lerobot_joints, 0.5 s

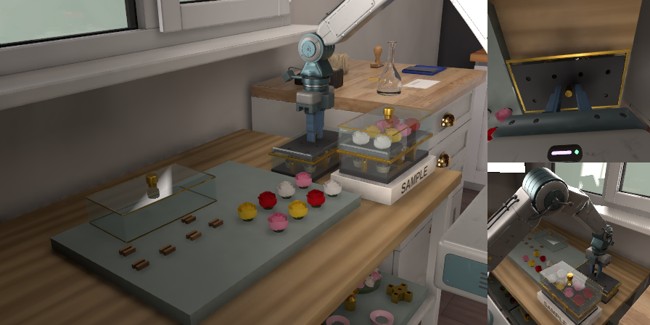R joints 29 40 22 93 -18 50 0, 600 -125 83, 0 0 -100, 1 -100 0, 26. Torso joints 425. Base. Camera -43 949 480, 59 -72 -35, -78 -62 -4
{"j1.pos": 28.6, "j2.pos": 40.4, "j3.pos": 22.2, "j4.pos": 92.9, "j5.pos": -18.3, "j6.pos": 50.1, "j7.pos": -0.1, "grip.pos": 24, "t1.pos": 425.3, "forward.pos": 0.0, "left.pos": 0.0, "turn_left.pos": 0.0}

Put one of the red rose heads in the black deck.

{"j1.pos": 26.9, "j2.pos": 34.3, "j3.pos": 24.5, "j4.pos": 94.8, "j5.pos": -16.4, "j6.pos": 54.2, "j7.pos": -0.6, "grip.pos": 51, "t1.pos": 425.3, "forward.pos": 0.0, "left.pos": 0.0, "turn_left.pos": 0.0}
